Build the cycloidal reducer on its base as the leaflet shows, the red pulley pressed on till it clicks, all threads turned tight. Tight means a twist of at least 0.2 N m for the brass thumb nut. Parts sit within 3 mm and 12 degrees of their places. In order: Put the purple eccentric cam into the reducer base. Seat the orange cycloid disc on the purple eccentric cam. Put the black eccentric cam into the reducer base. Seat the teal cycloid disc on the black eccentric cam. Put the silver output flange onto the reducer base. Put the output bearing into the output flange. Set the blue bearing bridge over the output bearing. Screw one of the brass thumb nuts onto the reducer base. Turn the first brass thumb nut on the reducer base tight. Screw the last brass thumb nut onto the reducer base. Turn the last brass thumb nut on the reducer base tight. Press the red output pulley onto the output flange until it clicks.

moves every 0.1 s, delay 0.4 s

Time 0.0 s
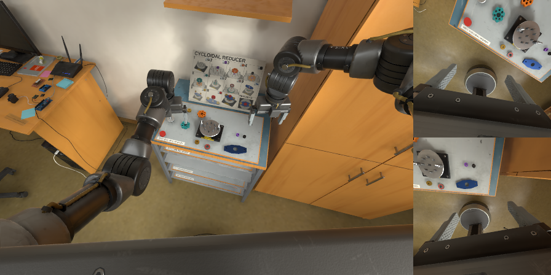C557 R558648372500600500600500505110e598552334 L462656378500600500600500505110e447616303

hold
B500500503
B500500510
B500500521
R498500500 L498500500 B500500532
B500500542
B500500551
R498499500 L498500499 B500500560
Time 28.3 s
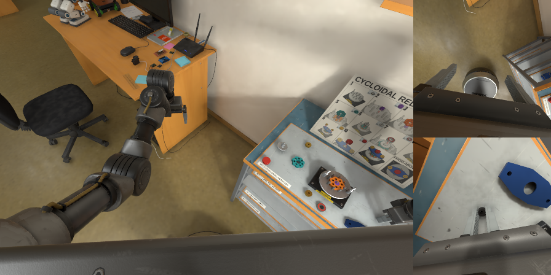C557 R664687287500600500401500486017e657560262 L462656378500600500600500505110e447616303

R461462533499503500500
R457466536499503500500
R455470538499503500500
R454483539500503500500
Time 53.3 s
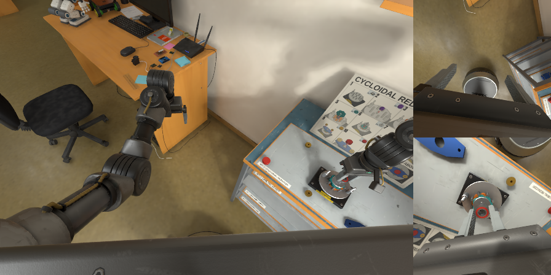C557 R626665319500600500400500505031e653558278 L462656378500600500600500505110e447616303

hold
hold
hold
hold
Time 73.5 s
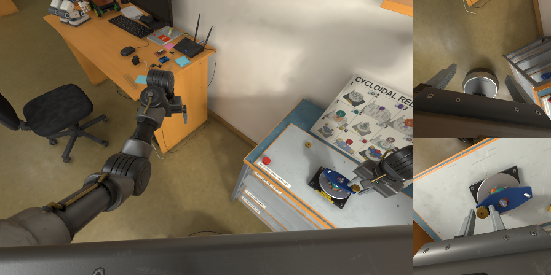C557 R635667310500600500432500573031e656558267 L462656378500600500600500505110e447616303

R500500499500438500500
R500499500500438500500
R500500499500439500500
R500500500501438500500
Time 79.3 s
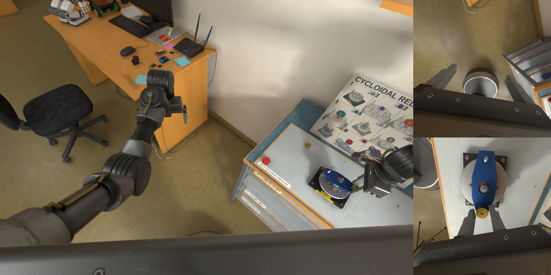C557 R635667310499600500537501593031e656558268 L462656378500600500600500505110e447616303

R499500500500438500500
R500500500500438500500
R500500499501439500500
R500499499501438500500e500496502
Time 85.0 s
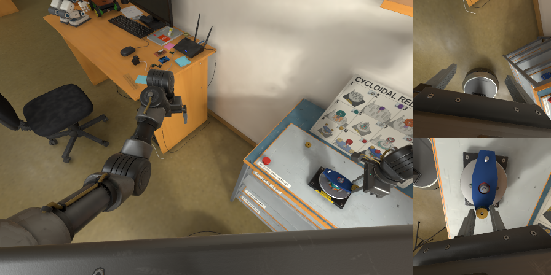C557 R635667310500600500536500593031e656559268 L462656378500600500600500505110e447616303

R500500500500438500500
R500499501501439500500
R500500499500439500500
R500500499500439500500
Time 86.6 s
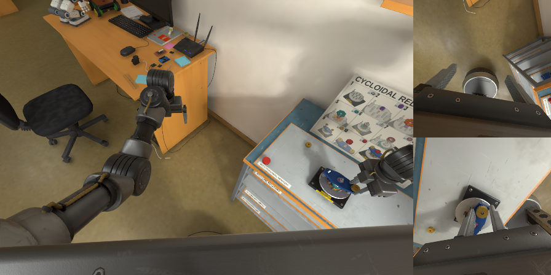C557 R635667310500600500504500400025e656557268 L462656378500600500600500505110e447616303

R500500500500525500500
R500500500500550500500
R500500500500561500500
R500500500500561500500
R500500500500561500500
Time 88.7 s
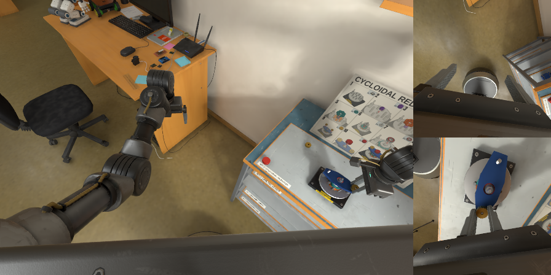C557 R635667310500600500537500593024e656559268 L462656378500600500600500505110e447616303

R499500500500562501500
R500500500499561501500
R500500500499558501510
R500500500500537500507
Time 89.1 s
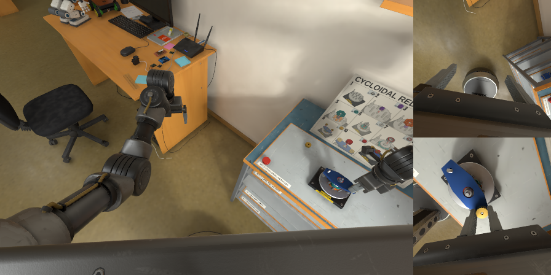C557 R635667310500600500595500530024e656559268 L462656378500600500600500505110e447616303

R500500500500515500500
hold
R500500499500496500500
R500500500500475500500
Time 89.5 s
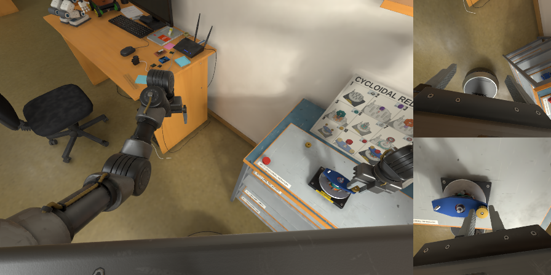C557 R635667310500600500586500449035e656559267 L462656378500600500600500505110e447616303

R500499500500452500500
R499499500500440500500e500497502
R500500499501439500500
R500500500501438500500
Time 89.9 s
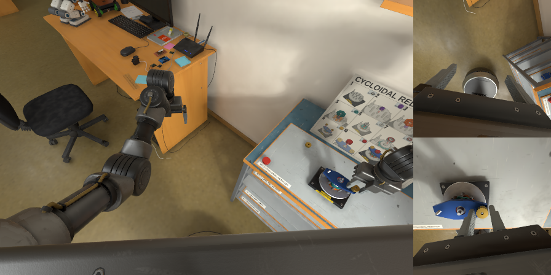C557 R635667310500600500586500449031e656560267 L462656378500600500600500505110e447616303

R500500499500438500500
R499499500500438500500
R500500501500439500500
R500500500500439499500
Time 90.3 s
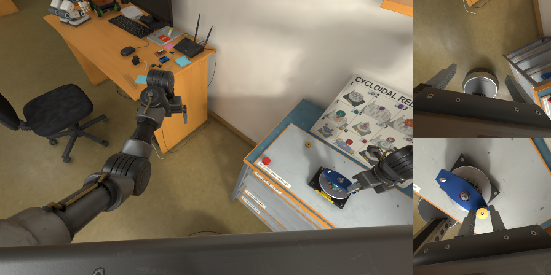C557 R635667310500600500591500541031e656559267 L462656378500600500600500505110e447616303

R500500500501439499500
R500500500501438500500e500497502
R500499500500438500500
R500499501500438500500
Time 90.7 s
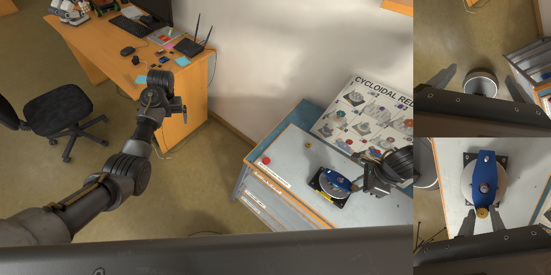C557 R635667310499600500536500593031e656559268 L462656378500600500600500505110e447616303

R500500499500438500500
R500500500501438500500
R500500500501438500500
R500500499500439500500
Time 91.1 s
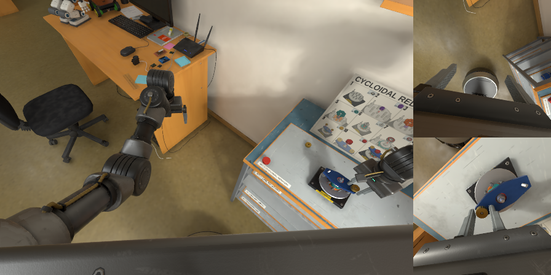C557 R635667310500600500441500580031e656558268 L462656378500600500600500505110e447616303

R499500499500438499500
R499500500500438500500
R500500500500438500500e500497502
R500499500500439500500
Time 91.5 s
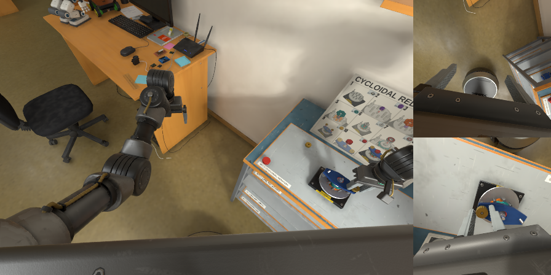C557 R635667310500600500401499515031e656558268 L462656378500600500600500505110e447616303

R500499501501439500500
R500500499500439500500
R500500499500442500469
R500500500500463500500
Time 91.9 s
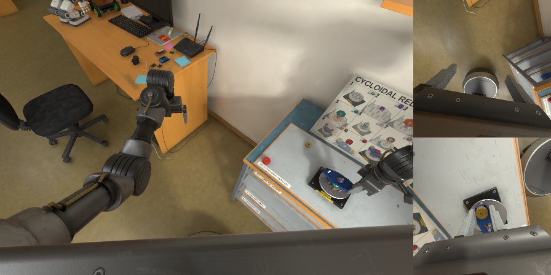C557 R635667310500600500426500432031e656558269 L462656378500600500600500505110e447616303

R500500500500486500500
hold
hold
hold
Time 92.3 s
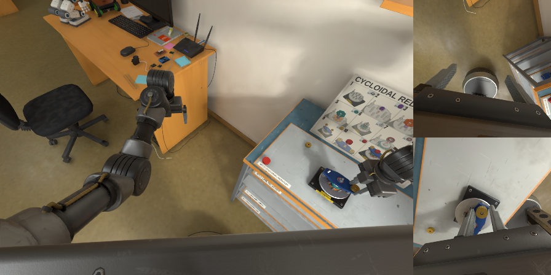C557 R635667310500600500501500400031e656558269 L462656378500600500600500505110e447616303

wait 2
R499500500500524500500
R499500500500547500500
R499500500500557500500
R499500500500558500500
R499500500500560500500e500499501
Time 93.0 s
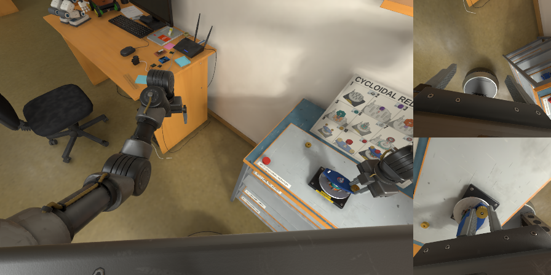C557 R635667310500600500506500400024e656558269 L462656378500600500600500505110e447616303

R499500500500560500500
R500499500500559500500
R500499500500558501500
R500499500500559501500
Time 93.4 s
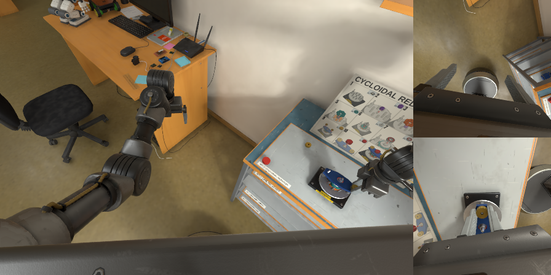C557 R635667310500600500437500422024e656558268 L462656378500600500600500505110e447616303

R500499500500559500500
R500499500500559500500
R500499500500559500500
R500499500500559500500e500498502
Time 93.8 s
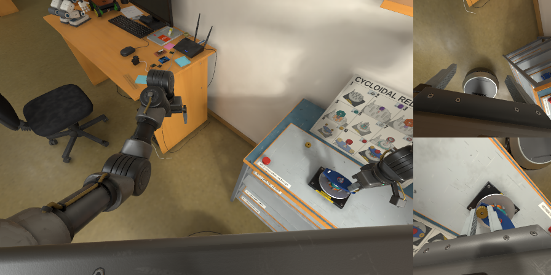C557 R635668310500600500400500496024e656558268 L462656378500600500600500505110e447616303

R500499500500559500500
R500499500500558501500
R500499500500559501500
R500499500500559500500
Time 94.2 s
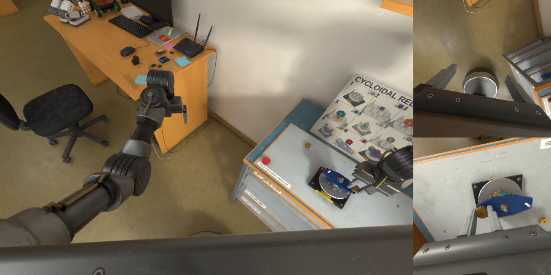C557 R635668310500600500440500580024e656559268 L462656378500600500600500505110e447616303

R500499500500559500500
R500499500499559500500
R500499500499559500500
R500499500500559500500
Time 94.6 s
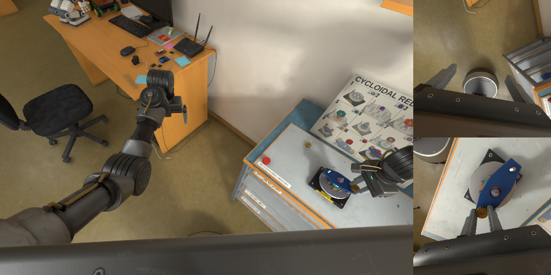C557 R635667310500600500509500600024e656558268 L462656378500600500600500505110e447616303

R500499500500558500500
R500499500500559501500
R500499500500560500500e500498501
R500500499500560500500
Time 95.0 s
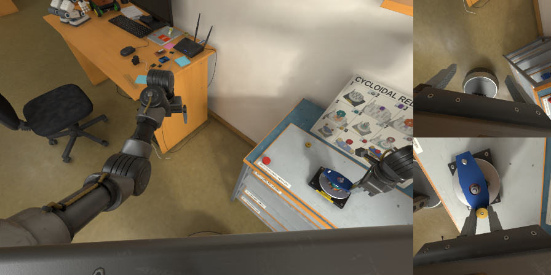C557 R635667310500600500581500558024e656559268 L462656378500600500600500505110e447616303

R499500500500555500500
R499500499500535500500
R500500500500515500500
hold
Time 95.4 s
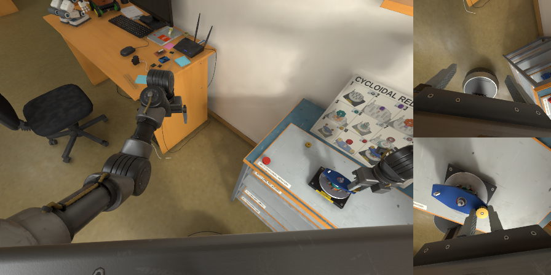C557 R635667310500600500598500478026e656559267 L462656378500600500600500505110e447616303

hold
R500500500500500500510
R500500500500500500508
hold
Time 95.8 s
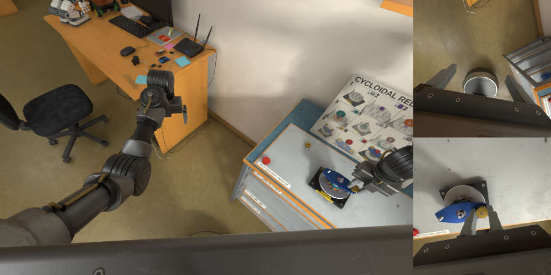C557 R635668310500600500573500432025e656559267 L462656378500600500600500505110e447616303

hold
hold
hold
hold
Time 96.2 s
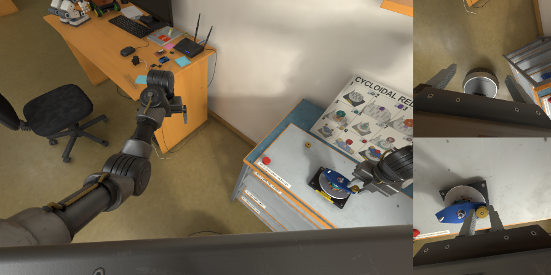C557 R635668310500600500573500431035e656559267 L462656378500600500600500505110e447616303

hold
R499493500
R499486501500498500500
R497483509500488500500
R495484518500476500513
R491489530500462500500
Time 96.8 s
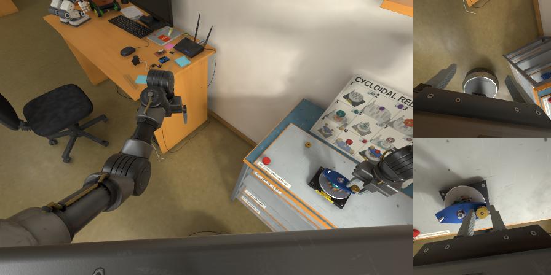C557 R635668310500600500573500431033e656559267 L462656378500600500600500505110e447616303

R489495538500452500500e490506531
R488499541500450500500
R490501539500451499500
R490505534500453499500
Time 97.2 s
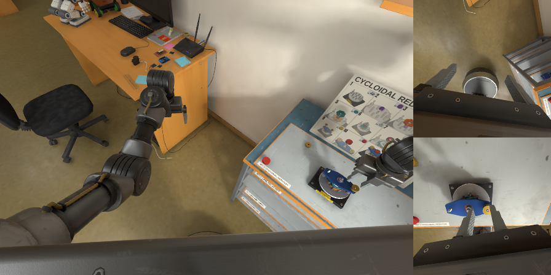C557 R633661317500600500591500459046e655559271 L462656378500600500600500505110e447616303

R490509533500454500500
R490513535500452500500
R489515538501448500500e477507537
R489516539501446500500
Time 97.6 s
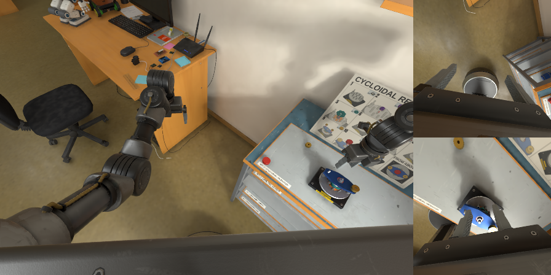C557 R629661332500600500598500520046e651561281 L462656378500600500600500505110e447616303

R489515540501446499500
R488516539501446499500
R489517538501446500500
R491518533501453500500
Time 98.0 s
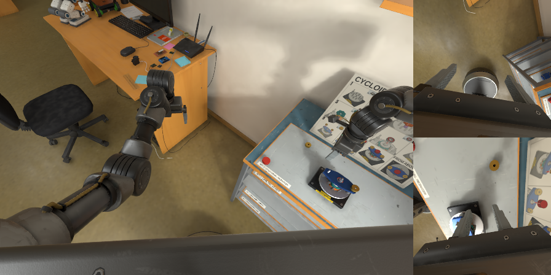C557 R624667347499600500561501580046e643565296 L462656378500600500600500505110e447616303

R492519527501462499500
R495516516501477499500
R498512506
R501507500500498500500
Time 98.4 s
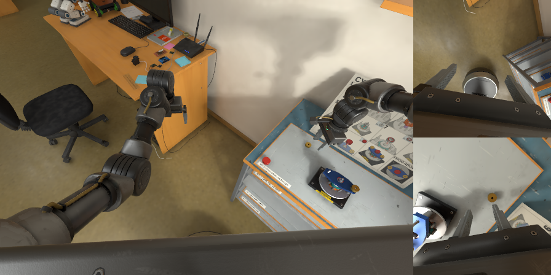C557 R620674363499600499488500599046e629569311 L462656378500600500600500505110e447616303

R501503499500500500500
hold
hold
R499507500
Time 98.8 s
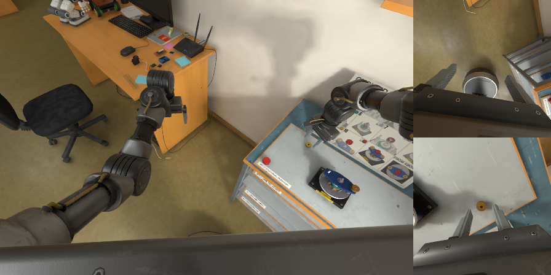C557 R618680368500600500461500592046e619573318 L462656378500600500600500505110e447616303

R500515500
R500518499
R500515500
R499509500
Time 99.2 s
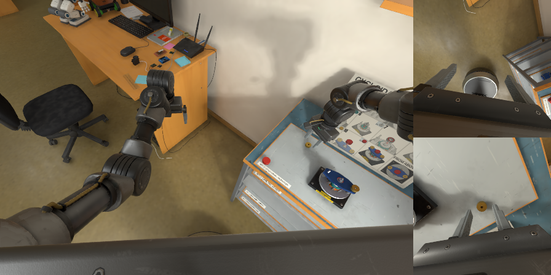C557 R619680369500600500461500592046e618574319 L462656378500600500600500505110e447616303

hold
hold
R501499500500500500460
R501500500500500500460
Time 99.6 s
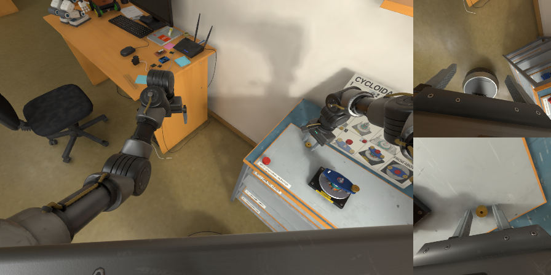C557 R618687369500600500461500592046e614579319 L462656378500600500600500505110e447616303

R500500500500500500460
R499500500500500500473
hold
hold
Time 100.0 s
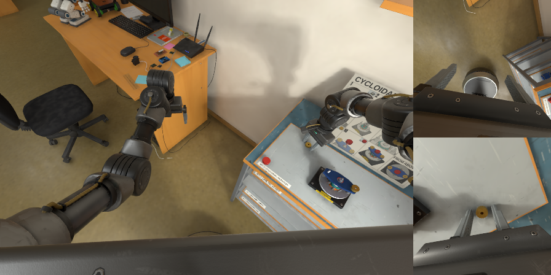C557 R619687369500600500461500592027e614580320 L462656378500600500600500505110e447616303

R500494500500499500500
R500487498500496500500
R500479491501482500500e524474493
R500475482500465500500
R500476477500454500500
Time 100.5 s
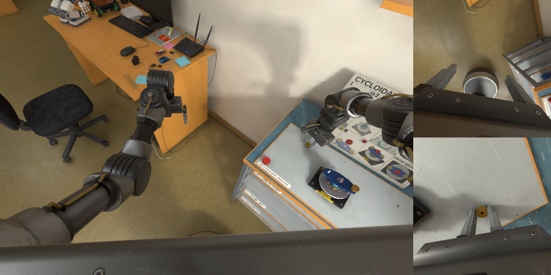C557 R618687368500600500461500592025e614580320 L462656378500600500600500505110e447616303

R499480475500449500500
R499484474500448500500
R500484474499447500500e520481485
R500484475499447500500e519484483
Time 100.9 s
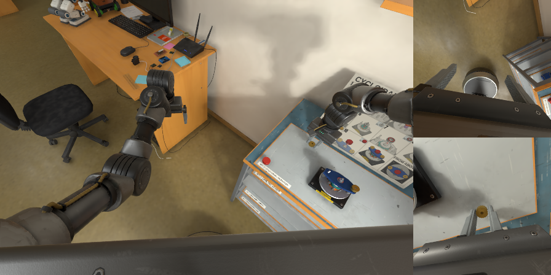C557 R618678364500600500432500574025e622571317 L462656378500600500600500505110e447616303

R499484475500447500500e519489482
R499484475500447500500e519491479
R499484475500447500500e518491479
R500485475499447500500e517492478
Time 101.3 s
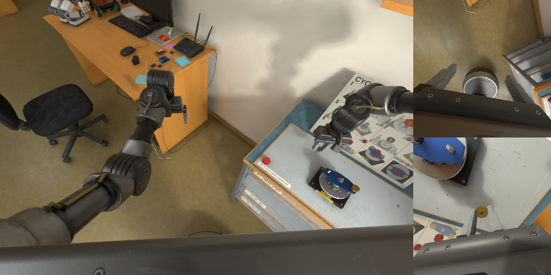C557 R618671353500600500400500506025e632560311 L462656378500600500600500505110e447616303

R500486474499447500500e515494480
R499487474500447500500
R499489473500447500500
R500495474500451500500
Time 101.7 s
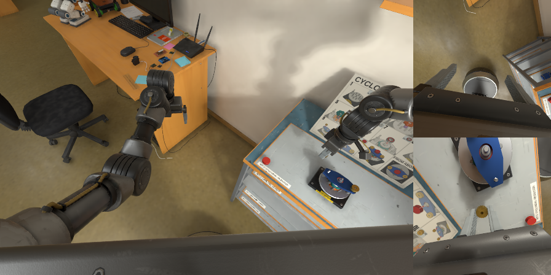C557 R618665343500600501424501435025e639556303 L462656378500600500600500505110e447616303

R500502477499459500500
R499507486500474500500
R499508494500489500500
R500505499
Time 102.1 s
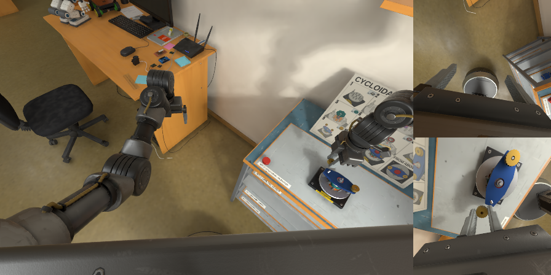C557 R618660332500600501490501401025e646553294 L462656378500600500600500505110e447616303

R500502500
R500500500500500500500
hold
R500500500500499500500
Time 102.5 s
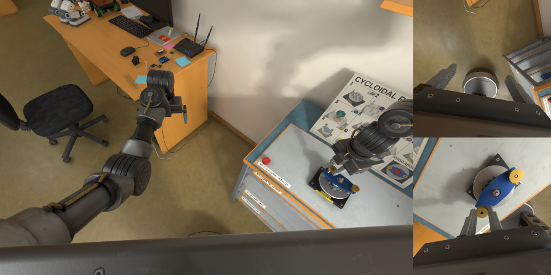C557 R618663327500600500521500402025e648553290 L462656378500600500600500505110e447616303

R500501501500495500500
R499502500500492500500
R499503500500494500500
R500504500
R500504500
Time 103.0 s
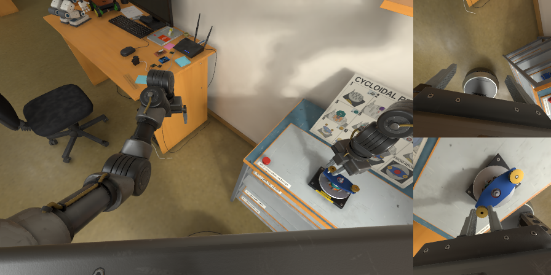C557 R618663327500600500522500402025e648554291 L462656378500600500600500505110e447616303

R500504499
hold
hold
hold
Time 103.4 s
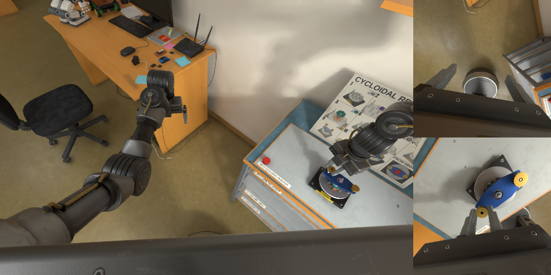C557 R618664327500600500529500404025e647554291 L462656378500600500600500505110e447616303

R499501500
R499503500
R500504500
R500503500500503500500
R500502500500524500500
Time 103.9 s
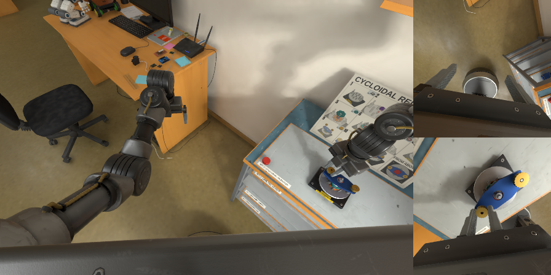C557 R618665327500600500529500404025e647555291 L462656378500600500600500505110e447616303

R500502500500547500500
R500502500500560500500
R500502500500563500500
R500502500500562500500
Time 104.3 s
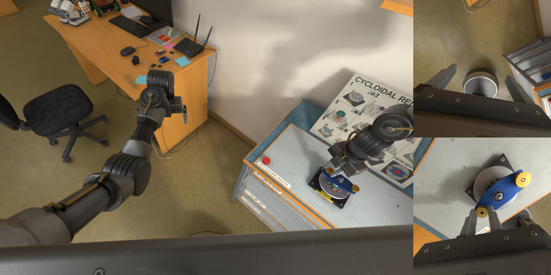C557 R618666327500600500528500404025e647555292 L462656378500600500600500505110e447616303

R500502500500562501500
R500502499500563501500
R500502499500563500500
R500502499499562500500
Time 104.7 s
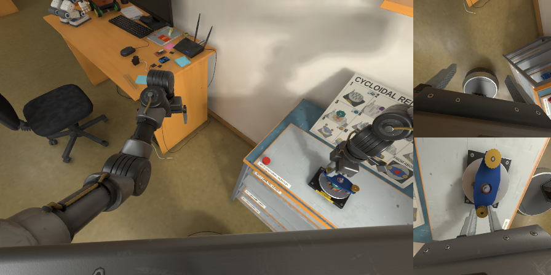C557 R618667327500600500454500411025e647558291 L462656378500600500600500505110e447616303

R500502499499562501500e501502498
R500502499500562500500
R500502499500562500500
R500502499500562501500
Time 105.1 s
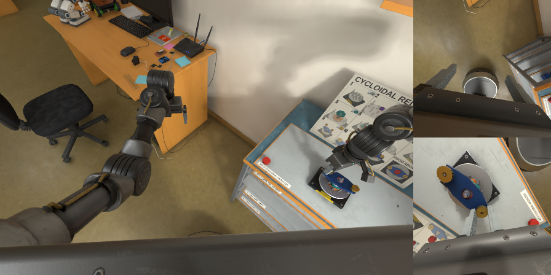C557 R618667327500600501402500480025e648560289 L462656378500600500600500505110e447616303

R500502499499563501500e500502499
R499502499499562501500
R499502499500563500500
R499502499500562500500
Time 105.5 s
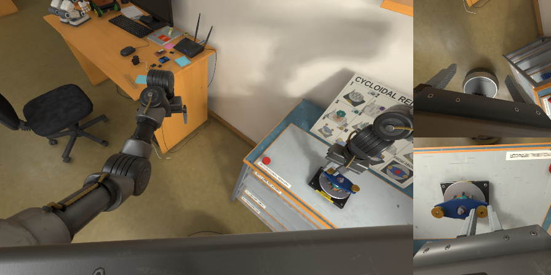C557 R618666327500600501423500564025e648561288 L462656378500600500600500505110e447616303

R499502499499562501500
R499501499500563501500e499502501
R499501499500562501500
R499501500499562501500
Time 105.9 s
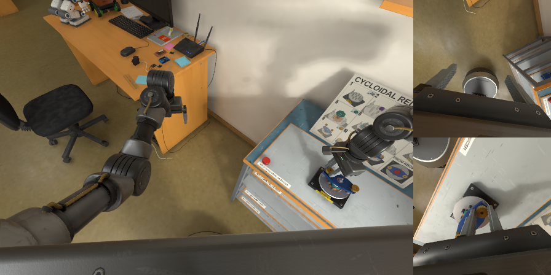C557 R618667327500600501502499600025e648562287 L462656378500600500600500505110e447616303

R499501500499562500500
R499501500500563500500
R499502500500558501510
R499502500500537501506
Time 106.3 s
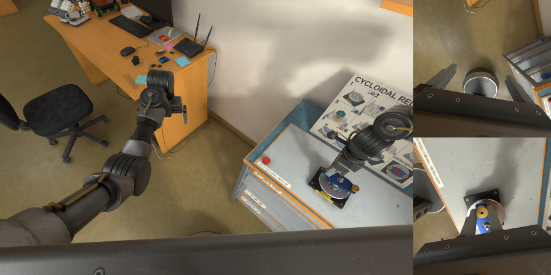C557 R618667327500600501579500561025e649563286 L462656378500600500600500505110e447616303

R499502500500515500500
hold
hold
hold
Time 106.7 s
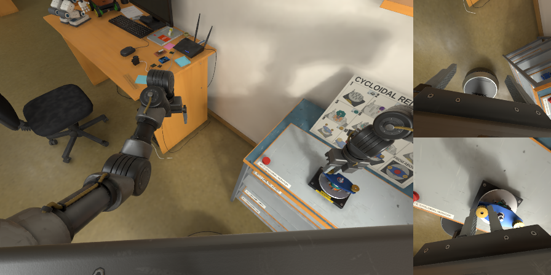C557 R618667327500600500598500479025e649565286 L462656378500600500600500505110e447616303

hold
R500500500
R500499500500496500500
R500499500500475500500e500495502
